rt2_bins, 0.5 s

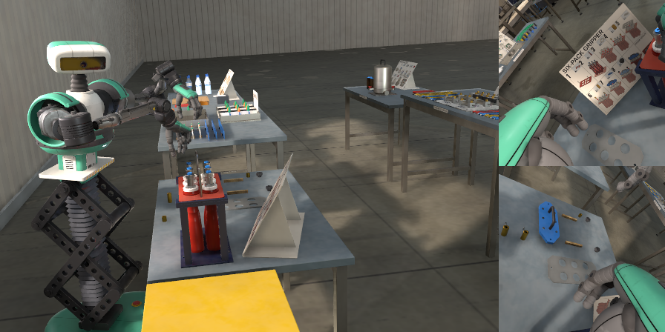R 415 -45 328, 1 -1 -100, 27 96 -1, 38, tips 15 20 124, 24 73 125, 6 74 125, -10 40 66, -22 39 60. L 396 198 420, 0 -1 -100, -97 26 0, 58, tips 15 -10 124, 23 -83 126, 7 -83 125, -10 -41 66, -22 -39 59. Base. Camera 1014 -1834 799, -17 94 -28, 99 16 -5

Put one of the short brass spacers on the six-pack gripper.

0 88 162 52 128 129 156 153 128 128 128 128 128 128 128 128 128 128 128 128 128 128 128 128 128 128 128 127 128 100 128 128 128 128 128 128 128 128 128 128 128 128 128 128 128 128 128 128
